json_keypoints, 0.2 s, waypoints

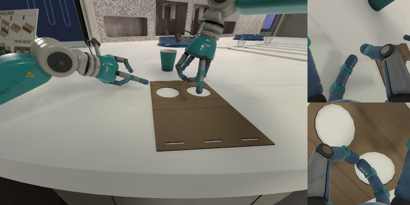R 528 -105 984, -4 30 -95, 4 -95 -30, 1, tips 0 -9 111, 94 0 111, 0 5 111, -94 0 111. L 587 90 986, 71 -57 -41, 27 -32 91, 11, tips 0 12 123, 95 0 110, 0 -12 123, -95 0 110. Base. Head 0 31. Camera 166 0 1125, 85 0 -52, 0 -100 0
{"right": {"points": [532.5, -140.8, 1097.9, 527.4, -95.0, 986.7, 528.2, -114.5, 980.5], "thumb": [0.0, -8.6, 111.1], "index": [94.1, 0.0, 110.5], "middle": [0.0, 5.4, 111.5], "ring": [-93.9, 0.0, 110.6]}, "left": {"points": [502.3, 158.5, 1035.3, 591.5, 84.8, 1000.2, 583.4, 94.5, 972.4], "thumb": [0.0, 12.1, 123.0], "index": [94.6, 0.0, 110.0], "middle": [0.0, -11.8, 123.3], "ring": [-94.6, 0.0, 110.0]}, "base": [0.0, 0.0, 0.000], "head": [0.001, 0.549]}

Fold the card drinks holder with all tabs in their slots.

{"right": {"points": [532.5, -139.9, 1097.7, 527.1, -90.5, 987.4, 528.4, -119.2, 978.6], "thumb": [0.0, -15.6, 111.1], "index": [97.1, 0.0, 107.5], "middle": [0.0, 15.4, 111.5], "ring": [-96.4, 0.0, 108.2]}, "left": {"points": [502.3, 158.5, 1035.2, 591.5, 84.9, 1000.1, 583.5, 94.5, 972.5], "thumb": [0.0, 12.0, 123.0], "index": [97.1, 0.0, 107.6], "middle": [0.0, -11.8, 122.7], "ring": [-97.1, 0.0, 107.6]}, "head": [-0.001, 0.547]}
